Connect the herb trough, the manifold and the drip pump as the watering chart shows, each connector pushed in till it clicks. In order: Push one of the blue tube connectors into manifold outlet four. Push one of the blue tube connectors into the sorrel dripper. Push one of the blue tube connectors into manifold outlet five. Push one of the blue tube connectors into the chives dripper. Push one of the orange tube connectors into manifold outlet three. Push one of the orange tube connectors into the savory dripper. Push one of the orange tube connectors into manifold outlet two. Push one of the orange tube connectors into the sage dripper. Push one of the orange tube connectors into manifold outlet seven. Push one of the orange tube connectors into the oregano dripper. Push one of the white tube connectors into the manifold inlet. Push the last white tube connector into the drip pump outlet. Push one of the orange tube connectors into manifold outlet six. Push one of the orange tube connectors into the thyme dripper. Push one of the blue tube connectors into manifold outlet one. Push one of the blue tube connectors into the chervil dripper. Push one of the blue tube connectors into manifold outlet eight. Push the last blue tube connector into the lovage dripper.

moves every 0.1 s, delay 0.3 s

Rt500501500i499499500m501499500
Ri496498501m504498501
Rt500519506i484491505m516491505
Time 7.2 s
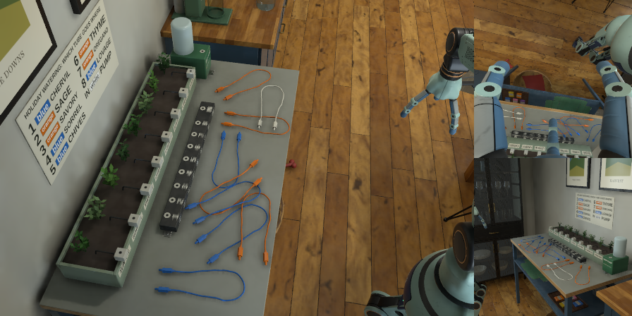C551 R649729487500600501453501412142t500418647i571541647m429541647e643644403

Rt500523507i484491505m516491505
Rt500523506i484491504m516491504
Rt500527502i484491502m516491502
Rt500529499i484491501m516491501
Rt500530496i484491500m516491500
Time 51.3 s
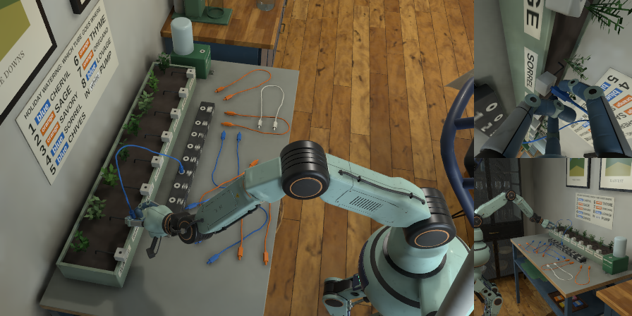C551 R429776425423548542464413534027t500526609i517510647m483510647e540687399

R499489500
R498490500
R498494500
hold
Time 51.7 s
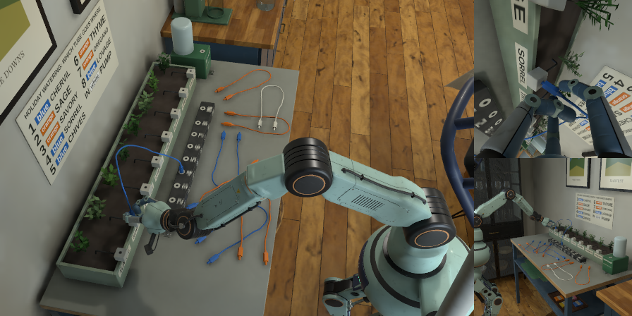C551 R428772425423548542464413534027t500526609i517510647m483510647e541685400

hold
Rt500501497i489494496m511493496
Ri486492493m514492493
Ri487492492m513492492
Rt500501499i487492491m513492491
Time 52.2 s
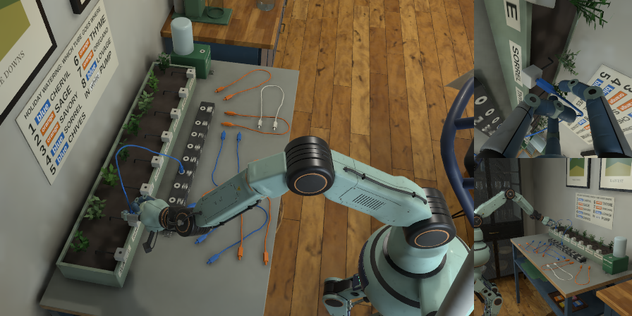C551 R428770425423548542464413534027t500526609i517510647m483510647e542684400

Ri487494491m513494491
Ri486495491m514495491
Rt500500497i486497491m514497491
Rt500499497
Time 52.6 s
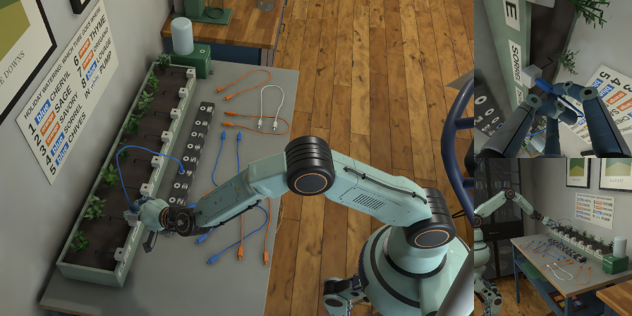C551 R428769425423548542464413534014t500527606i509503642m491503643e542684400

Ri486497492
hold
hold
hold
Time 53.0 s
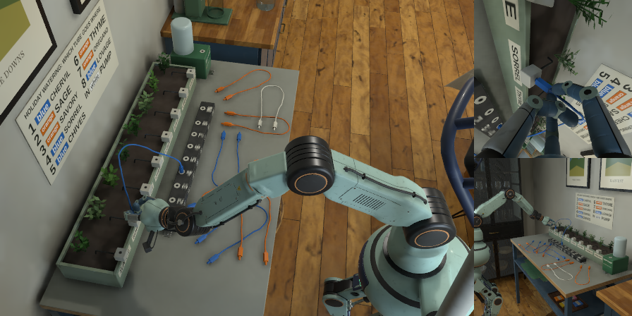C551 R428769426423548542464413534013t500527603i508502641m491502642e542684400

hold
R500503500
R499505500
R499508500
R500511500
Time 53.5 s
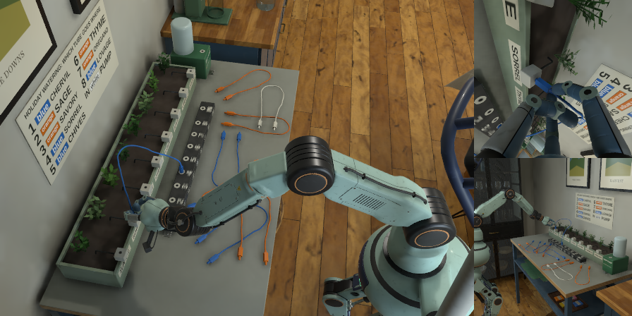C551 R428769426423548542464413534013t500527603i508502641m491502642e542684400

R500514500
R499516500
R499517500499500499500t500500499
R500516500
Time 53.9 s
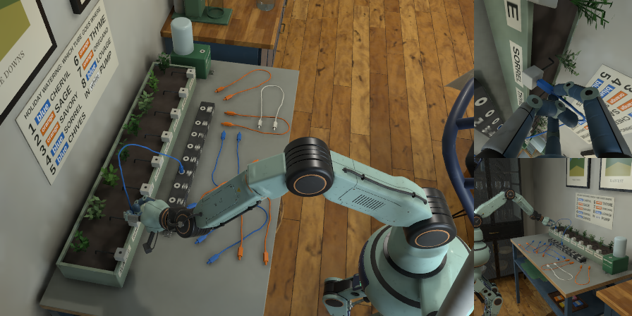C551 R428771426423548543465413534015t500526603i509506642m492506642e542685400

R499516500t500500501
R499513500
R498503501t500500502
R498495501t500501502
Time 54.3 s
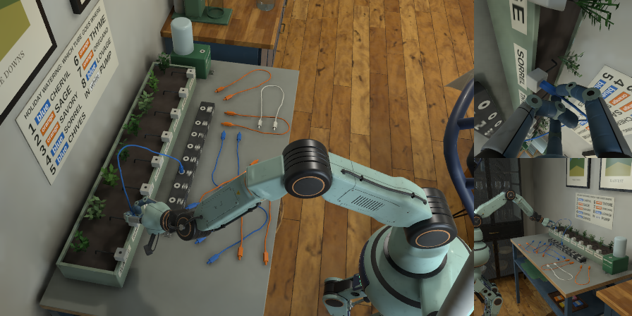C551 R428773425423547543465413534019t500527602i509509643m492511642e541686400

R499496500
R500499500
R500500499
hold
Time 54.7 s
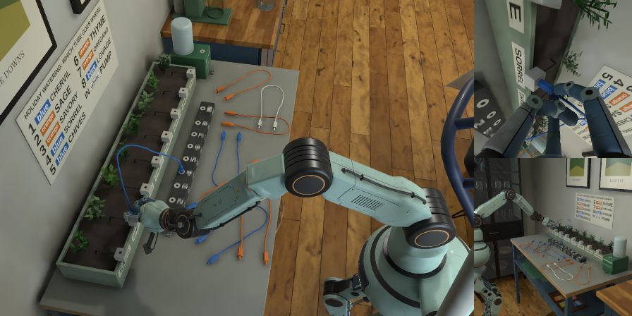C551 R427771426423548542464413534015t500527605i509504642m492506642e541685400

hold
hold
hold
hold
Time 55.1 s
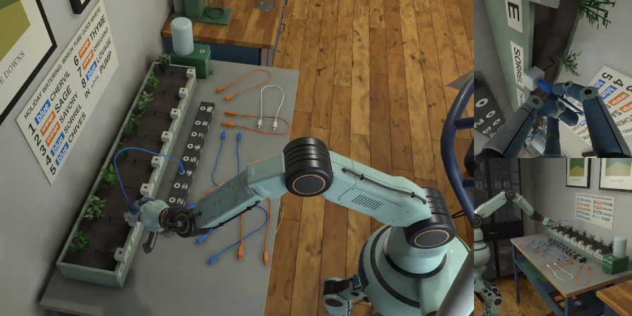C551 R427771426423548542464413534015t500528605i509503642m492504641e541685400

Rt500498503i506504499m494503499
Rm494504499
Ri506504499m494504499
Rt500499499i506504499m494504499
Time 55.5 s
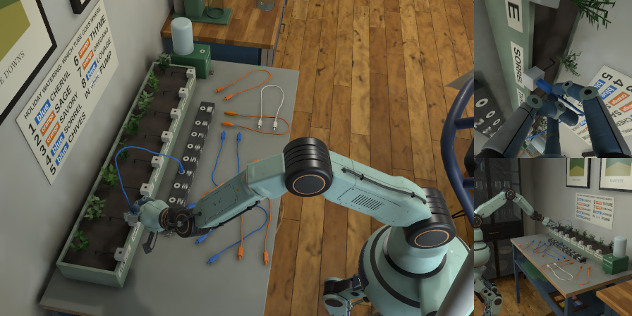C551 R427771426423548542464413534015t500528605i509503642m492504641e541685400

Rt500500498i510507503m489506503
Rt500500498i513509505m486508505
Ri513509505m486508505
Ri514509503m486508503
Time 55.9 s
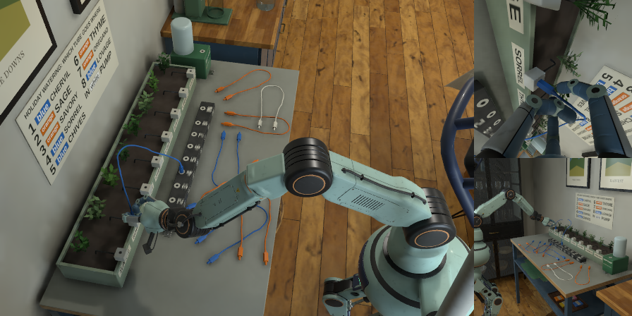C551 R427771425423549542464413534024t500526607i516507640m484509640e541685400

Rt500500501i512508502m487507502
Ri510506501
Rt500500502m495503501
Rt500500502
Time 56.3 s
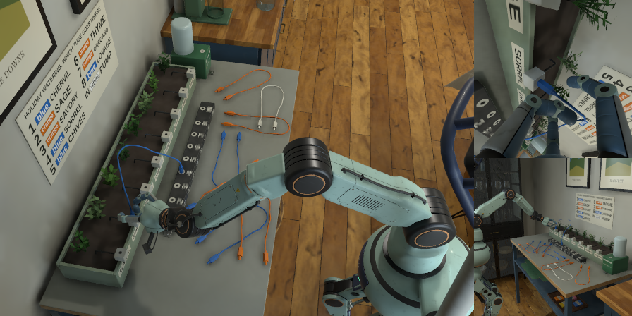C551 R427771425423549542464413534050t500526605i532518646m468518645e541685400

R501499500t500500502
R508493496t500500502
R516488493498501500500
R526489495489507500500
R532493501479514499500
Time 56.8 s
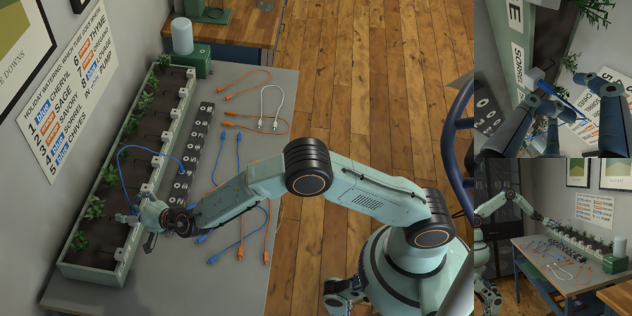C551 R428771425423549542464413534061t500526608i539523647m461522647e542685400

R530501507474518498500
R525507510472519498500
R522510512472519498500
R521509512474517498500
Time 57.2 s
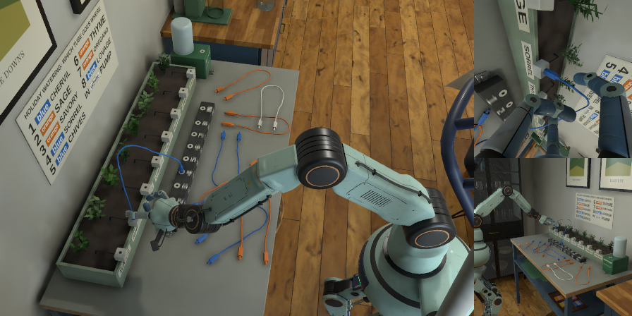C551 R438767424428555541468420551061t500526610i539523647m461522647e548675399

R518508511477515499500
R515507509480513499500
R513507507483511499500
R512506507485510499500
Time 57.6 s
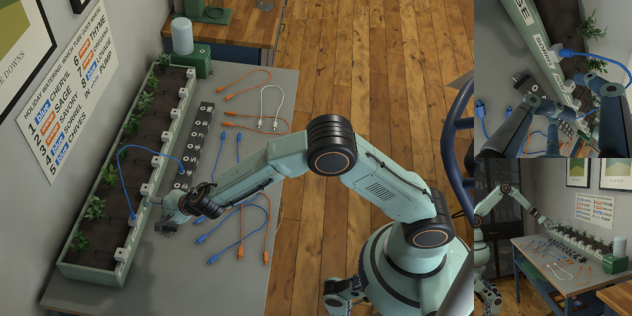C551 R449771429440573533486449585061t500526609i539523647m461522647e553670404

R511505506487509499500
R510505505488508499500
R509504505488508499500
R509504505488508499500
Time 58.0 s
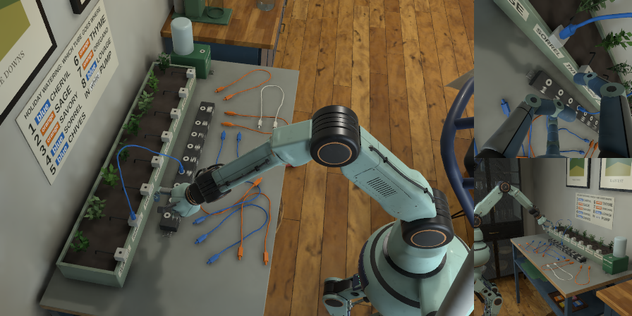C551 R454774432445580523502474596061t500526610i539523647m461522647e555668408

R509505505488507500500
R510505506488507500500
R511505506487508499500
R511505506486510499500
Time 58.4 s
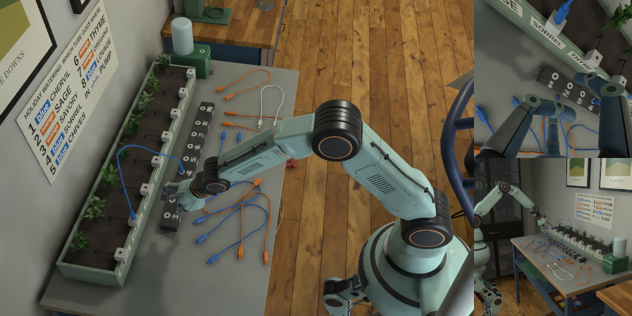C551 R459776434448584515513491599061t500526609i539523647m461522647e556668411

R512506508483511499500
R515508509480513499500
R519509511476516499500
R522510513473518499500
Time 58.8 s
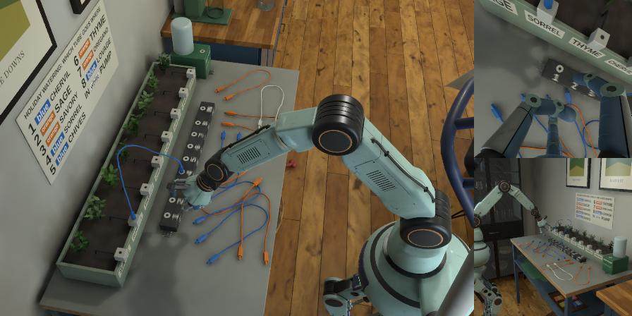C551 R463778437450586505526510596061t500526609i539523647m461522647e557667415

R523512514472519499500
R522515513471519500500
R519523511473517500500
R515529510477515499500
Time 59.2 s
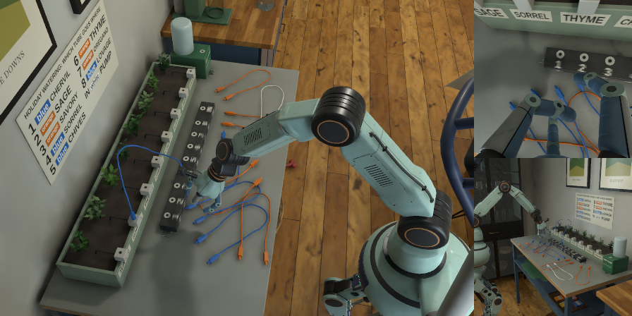C551 R471782441450586486547540579061t500526609i539523647m461522647e559668423

R508528505486509499500
R501522500
R499512498
hold
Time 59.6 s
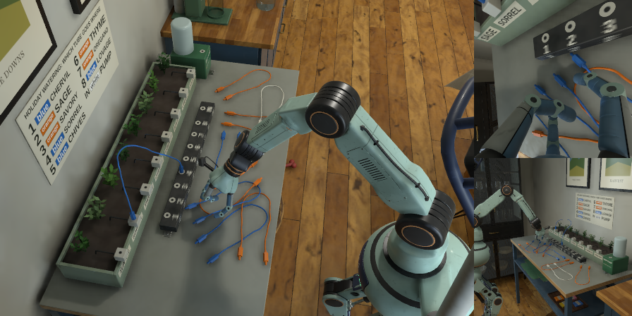C551 R480791445445577467563564543061t500526609i539523647m461522647e558675434

hold
hold
Ri492495500m510495500
Ri493496502m507496502
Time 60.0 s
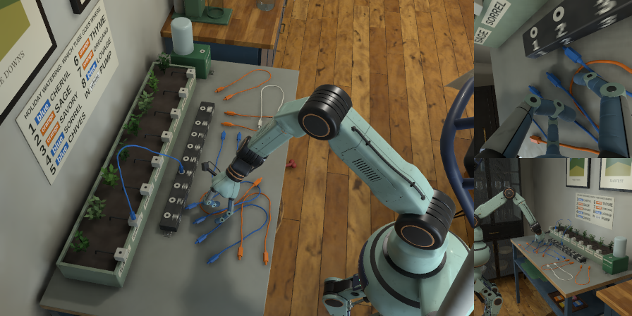C551 R480797445444575465565566539061t500526610i539523647m461522647e555680437

Ri493496502m507496502
Ri492496501m508495501
Ri491495500m509494500
Ri490494499m510494499
Ri490494499m510494499
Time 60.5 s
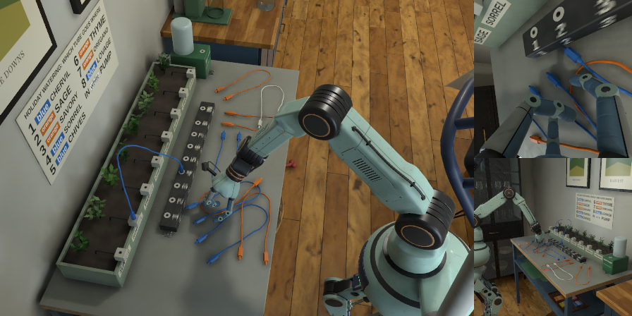C551 R480797445444575466565566539052t500526609i533519648m468519648e555679437

Ri490494499m509495499
Rm507496499
Rm504498499
Ri498499499
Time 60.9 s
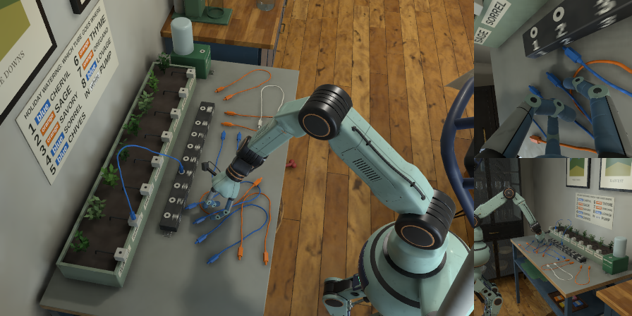C551 R480797445444575466565566539035t500526609i522513648m478512648e555679437

hold
hold
R498502499
R496503498
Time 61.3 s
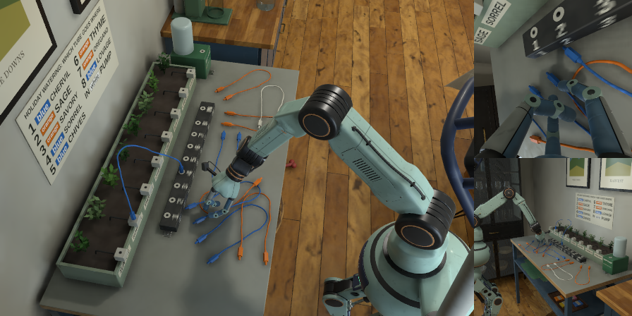C551 R480797445444575466565566539025t500526610i515509647m485509647e555679437

R496503498
R496503498
R496504498
R496504497
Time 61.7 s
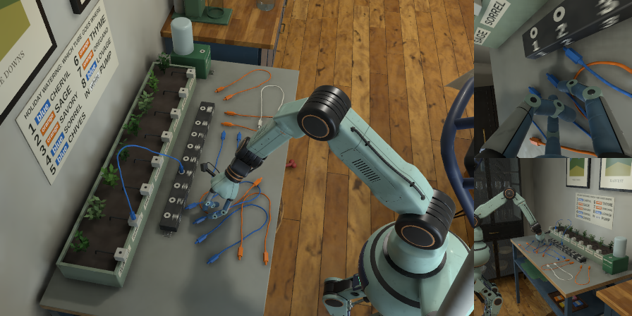C551 R479798445444575466565566539024t500526609i515509646m485509647e555680436

R496503497
R496503498
R496503498
R496503498
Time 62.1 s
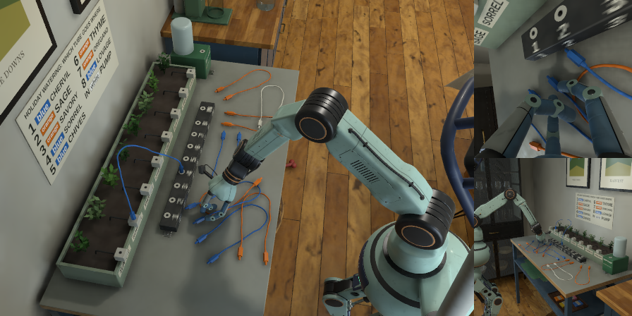C551 R477799444444575465565566539024t500526610i515509646m485509647e553682436

R496504498
R497504498
R499503499
R500503500
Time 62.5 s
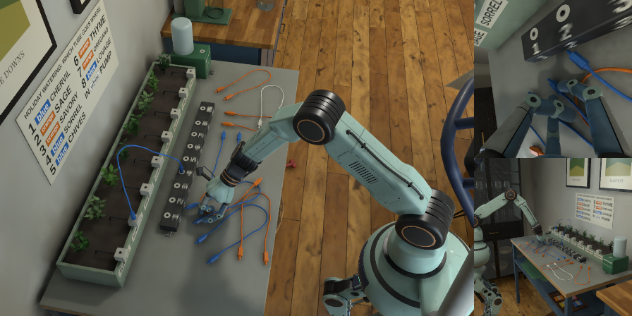C551 R475801443444575465565566539024t500526609i515509646m485509647e552683436

R500504500
R500503500
R500503500
R500504500
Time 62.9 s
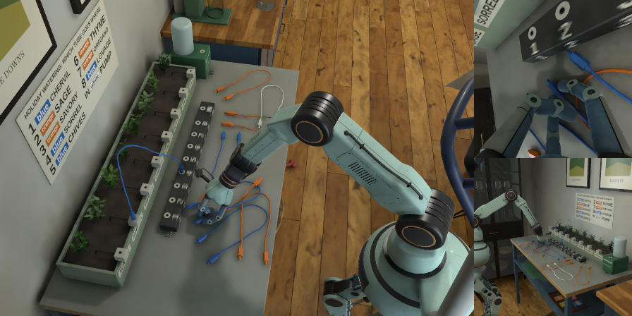C551 R475802442444575466565566539024t500526610i515509646m485509647e551684436

R500504500
R500500500i500501501
Rm500502501
Ri500503502m501503501
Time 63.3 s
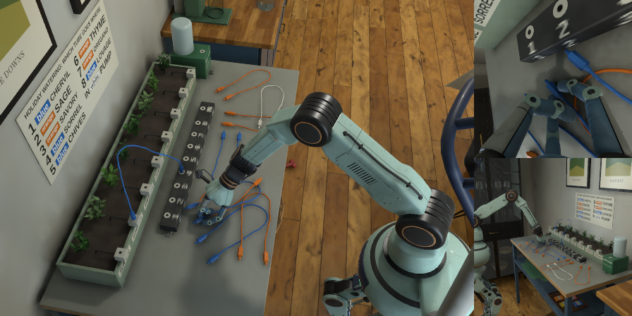C551 R475804442444575466565566539024t500526609i515508646m485508646e551685436

Rm501503501
Rm501504500
Ri500503501
Rt500501497i490496498m509496499
Ri486493492m514492492
Rt500501497
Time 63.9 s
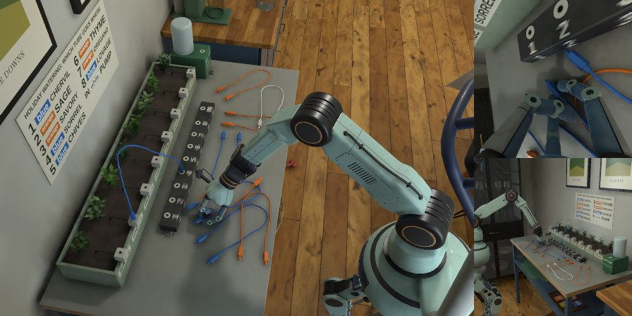C551 R475803442444575466565566539024t500526609i515509647m485509647e551685436

Ri489497494m512496493
Ri490500496m510501496
Ri490501497m509502497
hold
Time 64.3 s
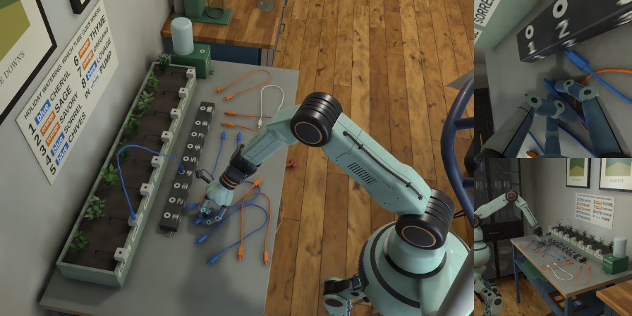C551 R475804442444575466565566539019t500527607i513504646m487504646e551685436

hold
hold
hold
Rt500500498i488495495m511495496
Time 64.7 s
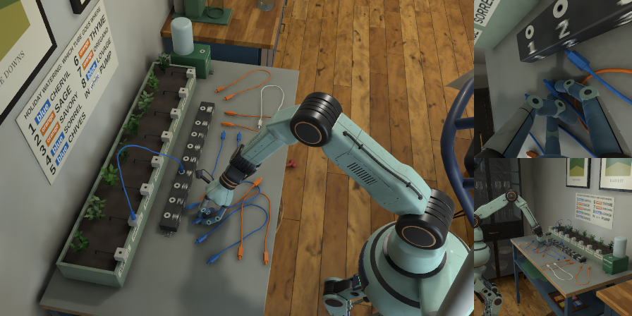C551 R475804442444575466565566539020t500527606i513505646m487506646e551685436

Ri485494492m514494492
Rt500500499
Rt500500501i487497493m514497492
Ri487499494
Rm513499494
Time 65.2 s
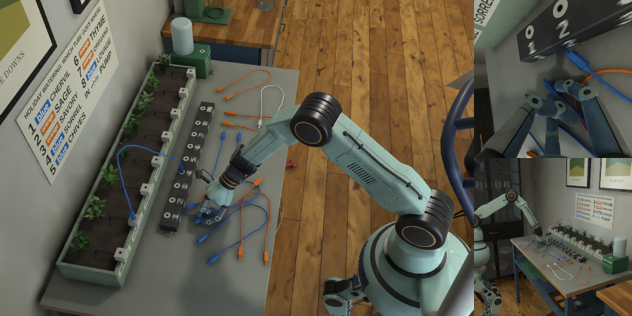C551 R475803442444575466565566539020t500527604i512503646m487504646e551685436

Rt500499498
hold
hold
hold
R500487500501500501500
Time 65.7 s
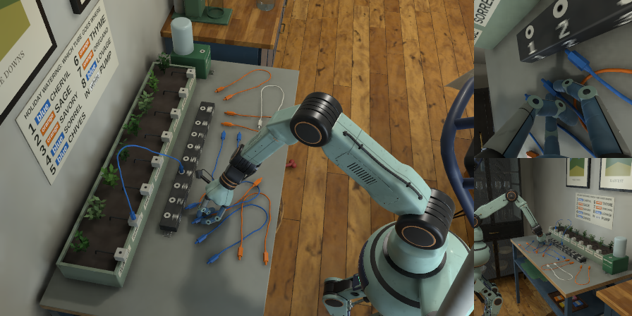C551 R475803442444575466565566539019t500527604i513502646m488502645e551685436

R501472500502500503500
R504454502503501505500
R508442506505501506500t500501501
R512436509506501507500t500501502
R514437510506500508500
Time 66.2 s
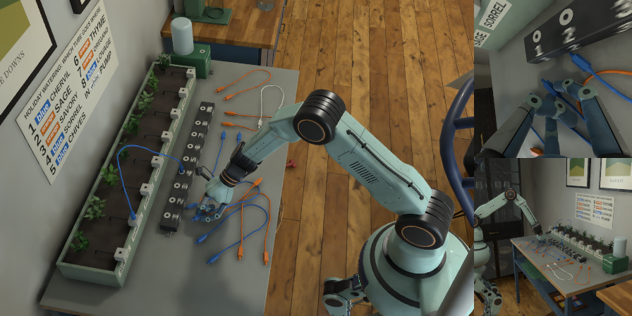C551 R475798442442575467563566540018t500526603i513502646m488502645e553681435

R514438510507500508500
R515437510508501508500
R515437510509501509500
R515438511510501510500
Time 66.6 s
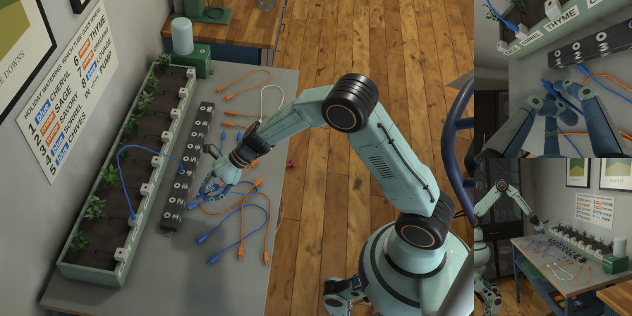C551 R479771446434571474556569545019t500527605i513502646m488502645e568663428

R515439511510501510500
R515439510510501510500
R514438510511501510500
R515438511512502510500
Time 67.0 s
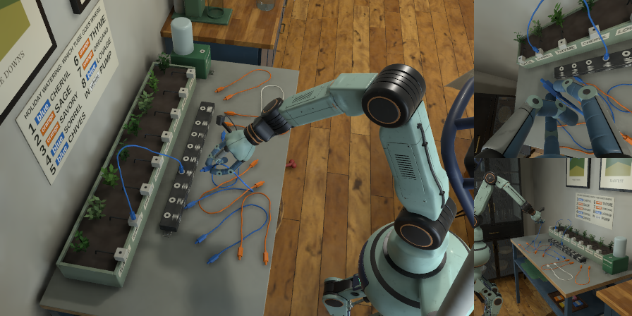C551 R486743451424563485548570554019t500528605i513502646m488502645e586649418

R515438511512502510500
R515438510513502510500
R514438510513503510500
R514438510513503510500
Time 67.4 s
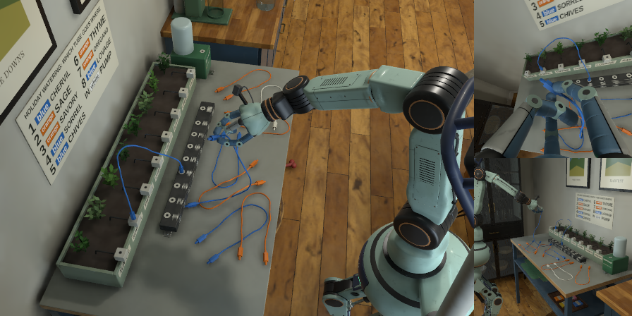C551 R493716456415553496538566564017t500527605i511502645m489502644e602642406

R513444510513502509500
R508466506508501505500
R502488502503501502500
hold
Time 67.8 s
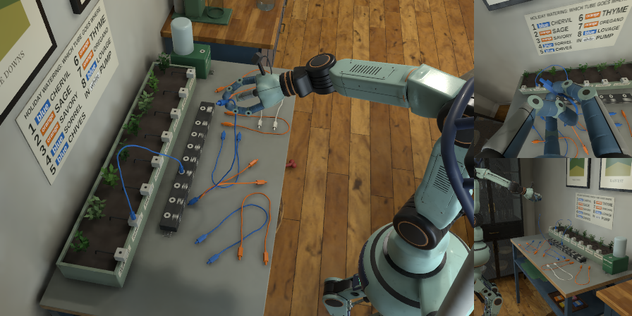C551 R499688460408539508532558575017t500528605i511502645m489502645e614640395

hold
hold
hold
hold
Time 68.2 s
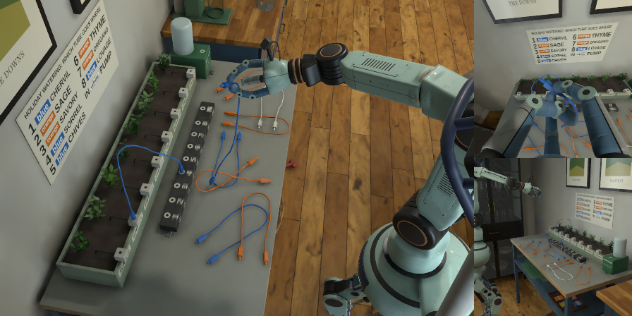C551 R501679462407534512530554579017t500528605i511502645m489502645e617640392

hold
hold
hold
hold
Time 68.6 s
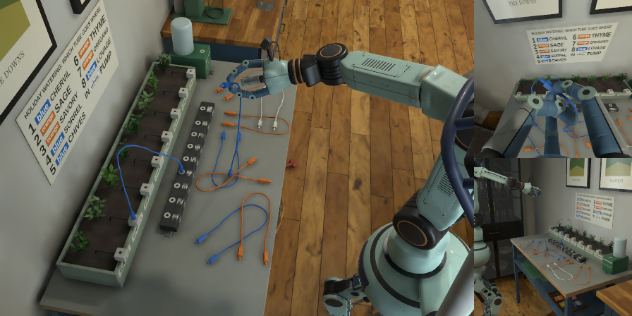C551 R501679462407534512530554579017t500527605i511502645m489502645e617640392

hold
hold
hold
hold
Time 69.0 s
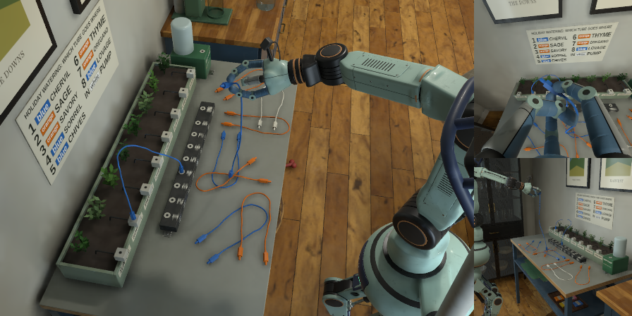C551 R501679462407534512530554579017t500528605i511502645m489502645e617640392

hold
hold
hold
hold
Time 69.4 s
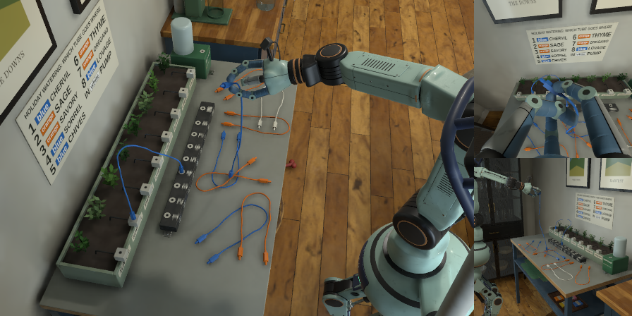C551 R501679462407534512530554579017t500527605i511502645m489502645e617640392

hold
hold
hold
hold
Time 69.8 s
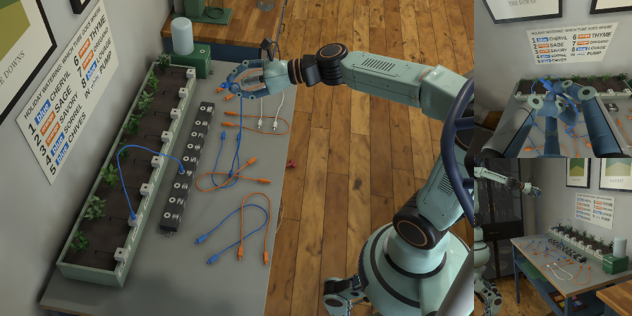C551 R501679462407534512530554579017t500528605i511502645m489502645e617640392

hold
hold
hold
R498501498506497500500
R494502495513493499500
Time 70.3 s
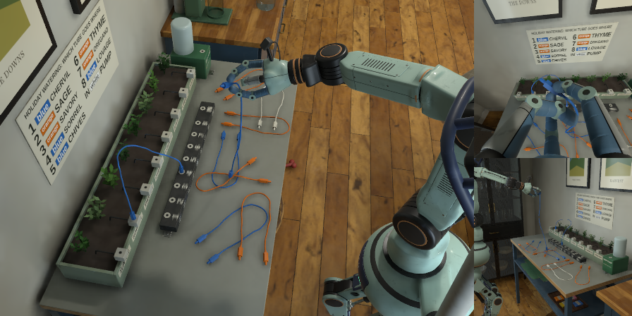C551 R501679462407534512530554579017t500528605i511502645m489502645e617640392

R490504492520488499500
R487505489527485500500
R486505489530484501500
R486505488531484502500
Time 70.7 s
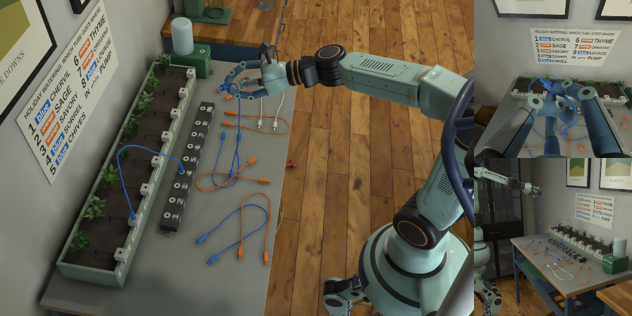C551 R499680460406533510524542587017t500527605i511502645m489502645e616640393

R487507489531485503500
R488509489531485503500
R489511489530486503500
R490514490530487503500
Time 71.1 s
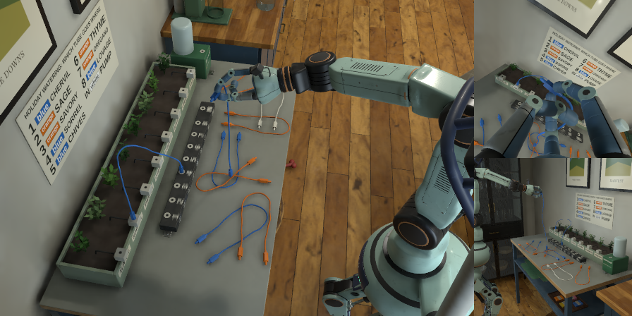C551 R493682455404529502502499600017t500528605i511503645m489502645e614640396

R491516490530487503500
R492518491530488503500
R493520492530488504500
R494522492529489504500
